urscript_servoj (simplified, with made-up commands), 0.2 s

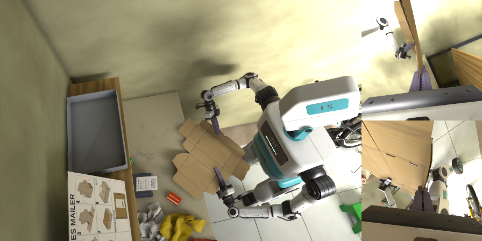R joints -29 47 19 114 93 -93 50, 240 -283 781, -11 68 -72, -71 -56 -42, 2. L joints 1 9 -23 73 108 -71 144, 339 -69 753, 2 -100 3, 26 -3 -97, 2. Torso joints 345. Base. Camera 715 287 2235, -17 -44 -88, -95 32 2
right: servoj([-0.4995, 0.8180, 0.3243, 1.9830, 1.6230, -1.6243, 0.8684])
right: rq_move(250)
left: servoj([0.0156, 0.1548, -0.4004, 1.2782, 1.8876, -1.2366, 2.5123])
left: rq_move(250)
set_torso([0.345])
set_base([0.000, 0.000, 0.0000])

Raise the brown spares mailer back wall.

right: servoj([-0.4989, 0.8177, 0.3269, 1.9827, 1.6318, -1.6294, 0.8708])
right: rq_move(254)
left: servoj([0.0047, 0.1646, -0.4027, 1.3231, 1.8653, -1.2104, 2.5099])
left: rq_move(255)
